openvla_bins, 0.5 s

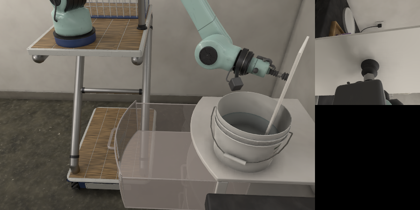R 319 -65 609, 87 39 -31, 15 -80 -58, 0. Camera 769, 0 -81 -59

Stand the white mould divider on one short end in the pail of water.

133 167 152 128 128 128 0
